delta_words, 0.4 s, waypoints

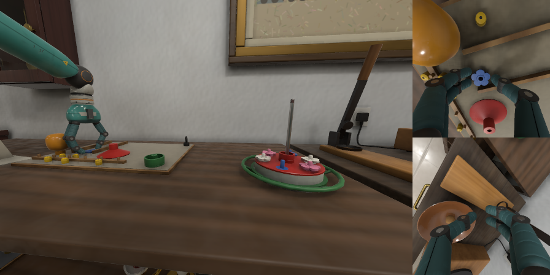R 520 -14 294, -13 92 38, -53 -39 75, 15, tips 0 -17 145, 12 16 147, -12 16 147. L -410 118 469, 1 100 -2, 45 1 89, 34, tips 0 26 146, 12 -25 147, -12 -25 147. Base. Head 31 10. Camera 146, 0 17 99, 100 0 0

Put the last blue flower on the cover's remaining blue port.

R right 0 close 1t500500500i500500500m500500500 L down 5 near 1 open 1t500500500i500499500m500500500 B500500500 E499500
